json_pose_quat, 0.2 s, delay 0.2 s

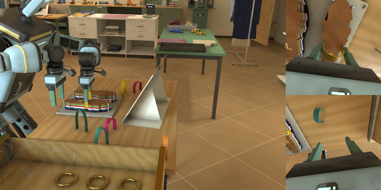R 400 -342 164, 0 0 -100, 0 -100 0, 76. L 451 -78 78, -1 0 -100, 4 -100 0, 65. Base. Camera 902 -1458 636, -11 93 -35, 99 12 2
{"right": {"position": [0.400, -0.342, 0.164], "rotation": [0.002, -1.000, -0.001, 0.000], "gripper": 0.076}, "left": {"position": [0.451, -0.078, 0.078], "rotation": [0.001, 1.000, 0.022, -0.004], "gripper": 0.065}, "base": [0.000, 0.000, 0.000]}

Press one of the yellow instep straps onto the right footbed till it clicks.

{"left": {"position": [0.451, -0.077, 0.068], "rotation": [0.002, 1.000, 0.022, -0.004], "gripper": 0.053}}
